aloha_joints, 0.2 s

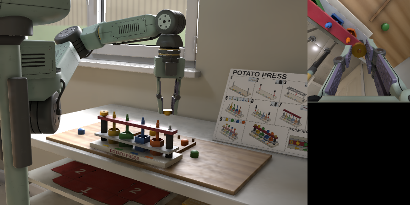R joints -43 114 66 116 58 99 -128, 569 -150 977, 0 0 -100, 73 -68 0, 27. Torso joints 573. Base. Camera -202 -748 1184, 75 63 -19, 65 -76 3
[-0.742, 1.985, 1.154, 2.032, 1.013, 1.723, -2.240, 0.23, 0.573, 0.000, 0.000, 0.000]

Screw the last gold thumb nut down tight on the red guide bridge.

[-0.710, 2.015, 1.162, 2.040, 0.992, 1.697, -2.467, 0.15, 0.574, 0.000, 0.000, 0.000]
